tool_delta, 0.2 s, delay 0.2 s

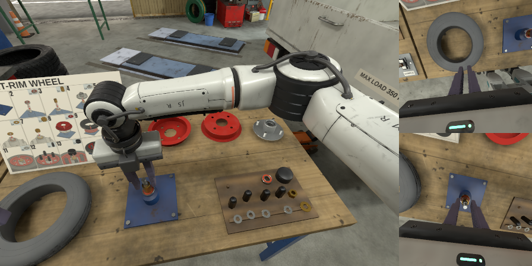R -146 437 234, 0 100 0, 98 0 22, 31. L -397 362 118, 0 100 0, 99 0 16, 12. Base. Camera 1360, 0 72 69, 100 0 0

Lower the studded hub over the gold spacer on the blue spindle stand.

R523559454500500522540 L500500500500500500500 B500500500
